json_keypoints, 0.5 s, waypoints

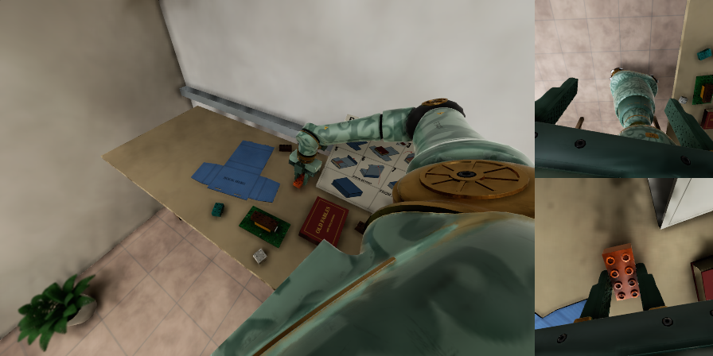R 400 -470 40, 0 0 -100, -99 -14 0, 30. L 469 203 439, 0 -1 -100, 0 -100 1, 110. Base. Head -41 49. Camera 132 -52 593, 50 -44 -75, -66 -75 0
{"right": {"points": [399.4, -470.2, 160.4, 424.4, -466.8, 40.5, 374.6, -473.6, 40.4]}, "left": {"points": [469.5, 203.7, 559.1, 469.4, 138.1, 439.4, 469.4, 268.1, 438.7]}, "base": [0.0, 0.0, 0.000], "head": [-0.720, 0.849]}

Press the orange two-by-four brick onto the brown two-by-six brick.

{"right": {"points": [367.8, -290.9, 211.4, 377.3, -288.2, 91.4, 358.1, -293.9, 91.4]}, "left": {"points": [469.2, 204.1, 559.1, 469.2, 138.5, 439.4, 469.2, 268.5, 438.7]}}
